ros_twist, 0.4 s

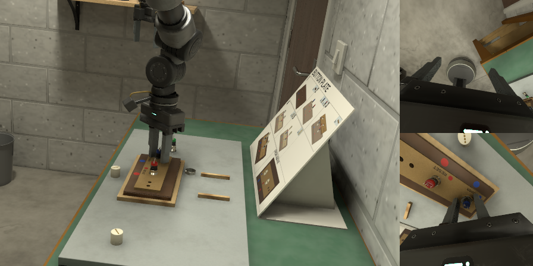R 328 -496 57, 0 0 -100, -5 100 0, 33. L 651 54 220, 0 0 -100, 0 -100 0, 110. Base. Camera -313 -1330 498, 64 69 -34, 76 -64 11

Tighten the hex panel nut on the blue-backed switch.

right_twist: {linear: {x: -0.001, y: 0.000, z: 0.000}, angular: {x: 0.00, y: 0.00, z: 2.02}}
right_gripper: {position: 0.033}
left_twist: {linear: {x: 0.000, y: 0.000, z: 0.000}, angular: {x: 0.00, y: 0.00, z: 0.00}}
left_gripper: {position: 0.110}
cmd_vel: {linear: {x: 0.000, y: 0.000}, angular: {z: 0.000}}
